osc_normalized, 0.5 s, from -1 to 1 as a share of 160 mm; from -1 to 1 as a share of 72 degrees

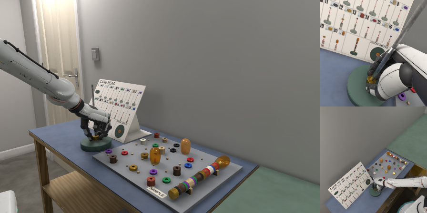R 517 281 51, 5 26 -96, 100 3 6, 19, tips 22 46 177, 34 87 178, 9 86 178, -14 60 79, -31 60 72. Base. Camera 220 -689 429, 54 80 -24, 83 -56 0

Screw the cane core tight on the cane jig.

[-0.002, 0.004, 0.006, -0.003, -0.008, -0.383, 0.94, 0.000, 0.000, 0.000, 0.000, 0.000, 0.000, 0.000, 0.000, 0.000, 0.000, 0.000, 0.000, 0.000, 0.000, 0.000, 0.000, 0.000, 0.000]
